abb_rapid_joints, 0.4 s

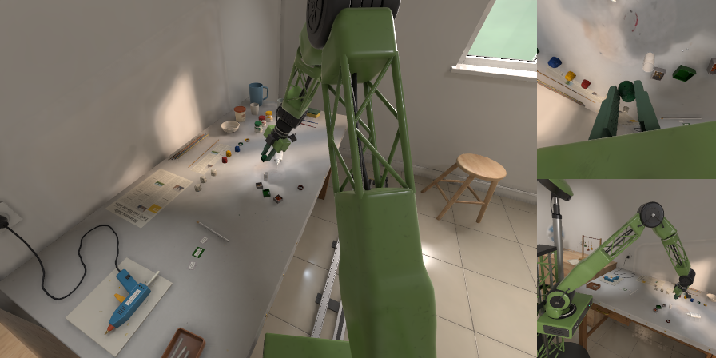R joints -14 39 105 -137 -38 25, 820 288 867, 1 44 -90, -72 -62 -31, 24. Torso joints 534. Base. Head 5 42. Camera 23 202 1462, 74 7 -67, 9 -100 0
MoveAbsJ [-13.6,38.5,104.7,-136.7,-37.8,24.7], vmax, fine, tool0;
g_MoveTo 24.3;
Set_torso [534.3];
Set_base [0.0,0.0,0.0];
Set_head [5.1,42.0];

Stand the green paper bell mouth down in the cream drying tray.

MoveAbsJ [-14.7,32.7,115.3,-131.1,-17.2,14.7], vmax, fine, tool0;
g_MoveTo 22.0;
Set_head [5.2,42.0];
